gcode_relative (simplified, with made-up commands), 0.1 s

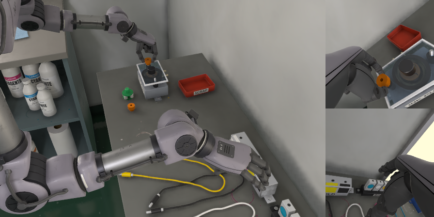R 494 -220 184, 30 -2 -95, 84 -47 27, 96, tips 15 -12 123, 26 105 124, 5 106 125, -16 106 122, -40 102 103. L 412 486 99, -1 0 -100, -100 1 1, 11, tips 14 -28 124, 22 -65 126, 5 -44 65, -12 -41 57, -27 -38 53. Base. Camera 207 -662 838, 16 73 -66, 97 -26 -5

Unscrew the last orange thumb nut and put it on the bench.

T2 G91 G1 X0.2 Y-0.1 Z0.3 A-0.1 B-0.2 C10.1 S0.0
T2 M100 (thumb) -0.6 3.1 0.2
T2 M100 (index) 0.0 -3.1 1.2
T2 M100 (middle) 0.0 -1.0 -0.9
